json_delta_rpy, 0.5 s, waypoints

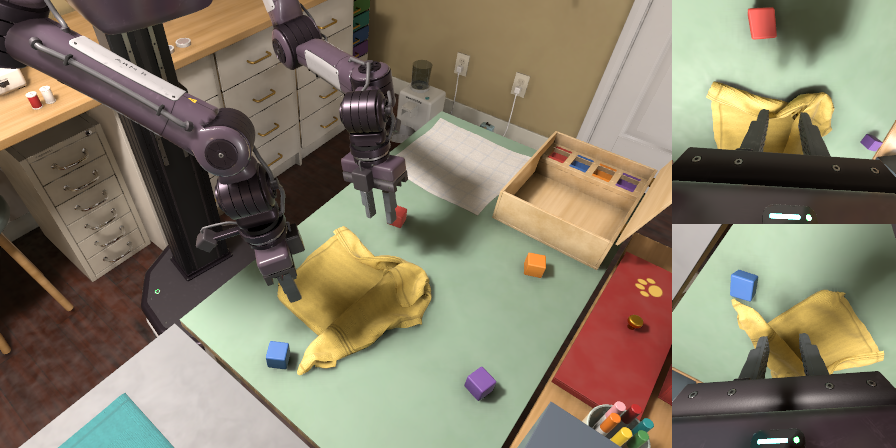R 619 -83 117, 17 15 -97, -89 44 -8, 36. L 592 147 116, 25 2 -97, 94 22 24, 36. Base. Camera 1040 -333 759, -54 44 -72, 64 77 -1

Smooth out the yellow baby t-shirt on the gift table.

{"right": {"position": {"x": -44.5, "y": 10.5, "z": 0.0}, "rotation": {"roll": -8.8, "pitch": 4.2, "yaw": 25.4}}, "left": {"position": {"x": -45.9, "y": -9.0, "z": -0.1}, "rotation": {"roll": -0.2, "pitch": 8.0, "yaw": -4.1}}}
